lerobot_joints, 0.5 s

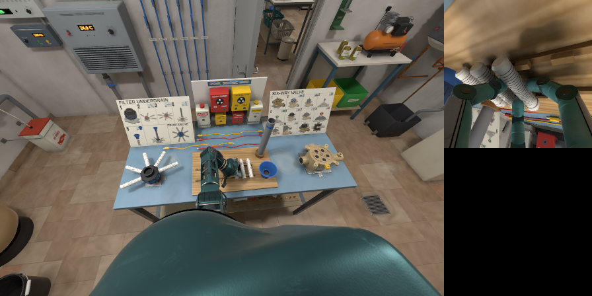R joints 21 25 55 -46 -100 -22, 442 -289 891, 14 -53 -84, 97 25 0, 30, tips 0 -25 153, 20 11 153, -20 11 153. Torso joints 827. Base. Head -26 55. Camera 95 -31 1711, 52 -25 -82, -44 -90 0
{"j1.pos": 20.6, "j2.pos": 24.9, "j3.pos": 54.7, "j4.pos": -46.0, "j5.pos": -99.7, "j6.pos": -22.2, "grip.pos": 20, "thumb_x.pos": 0.0, "thumb_y.pos": -24.5, "thumb_z.pos": 152.6, "index_x.pos": 19.6, "index_y.pos": 11.3, "index_z.pos": 153.0, "middle_x.pos": -19.7, "middle_y.pos": 11.4, "middle_z.pos": 152.7, "t1.pos": 827.0, "forward.pos": 0.0, "left.pos": 0.0, "turn_left.pos": 0.0, "pan.pos": -25.9, "tilt.pos": 55.0}

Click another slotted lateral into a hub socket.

{"j1.pos": 21.2, "j2.pos": 25.3, "j3.pos": 53.9, "j4.pos": -46.2, "j5.pos": -98.9, "j6.pos": -22.3, "grip.pos": 14, "thumb_x.pos": 0.0, "thumb_y.pos": 10.2, "thumb_z.pos": 132.3, "index_x.pos": -22.2, "index_y.pos": -12.8, "index_z.pos": 117.2, "middle_x.pos": 18.6, "middle_y.pos": -10.8, "middle_z.pos": 121.6, "t1.pos": 826.9, "forward.pos": 0.0, "left.pos": 0.0, "turn_left.pos": 0.0, "pan.pos": -25.8, "tilt.pos": 55.0}
